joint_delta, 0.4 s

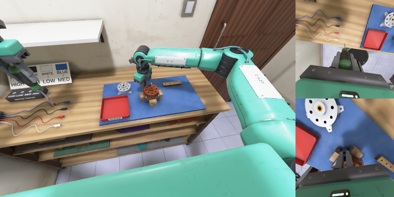R joints 89 25 -94 91 -91 86 20, 614 -72 77, 0 0 -100, 71 -70 0, 8. L joints 109 64 -83 111 -73 109 49, 492 349 302, 0 0 -100, -2 -100 0, 29. Torso joints 562. Base. Head -10 50. Camera 131 -12 548, 63 -11 -77, -17 -98 0

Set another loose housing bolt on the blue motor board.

R507501505502507508501492 L500500500500500500500471 B500500500
